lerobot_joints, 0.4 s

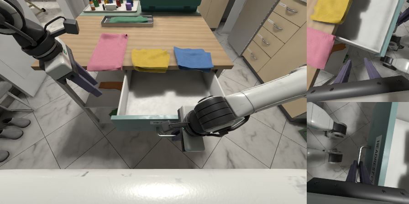R joints 92 36 -110 140 -114 71 16, 293 -89 708, 14 14 -98, 99 1 15, 12. L joints 113 62 -104 119 -79 75 -5, 432 217 848, 17 -21 -96, -87 -49 -4, 50. Torso joints 211. Base. Head 0 55. Camera 142 0 1169, 57 0 -82, 0 -100 0
{"right_j1.pos": 91.7, "right_j2.pos": 36.4, "right_j3.pos": -110.2, "right_j4.pos": 139.7, "right_j5.pos": -114.5, "right_j6.pos": 71.4, "right_j7.pos": 16.3, "right_grip.pos": 9, "left_j1.pos": 112.6, "left_j2.pos": 62.2, "left_j3.pos": -104.3, "left_j4.pos": 118.7, "left_j5.pos": -79.3, "left_j6.pos": 74.7, "left_j7.pos": -5.3, "left_grip.pos": 39, "t1.pos": 210.7, "forward.pos": 0.0, "left.pos": 0.0, "turn_left.pos": 0.0, "pan.pos": -0.1, "tilt.pos": 55.1}

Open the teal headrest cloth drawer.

{"right_j1.pos": 91.4, "right_j2.pos": 36.6, "right_j3.pos": -110.0, "right_j4.pos": 139.5, "right_j5.pos": -113.9, "right_j6.pos": 71.0, "right_j7.pos": 16.4, "right_grip.pos": 19, "left_j1.pos": 112.6, "left_j2.pos": 62.2, "left_j3.pos": -104.3, "left_j4.pos": 118.7, "left_j5.pos": -79.3, "left_j6.pos": 74.7, "left_j7.pos": -5.3, "left_grip.pos": 39, "t1.pos": 210.8, "forward.pos": 0.2, "left.pos": 0.1, "turn_left.pos": 0.0, "pan.pos": -0.1, "tilt.pos": 55.1}
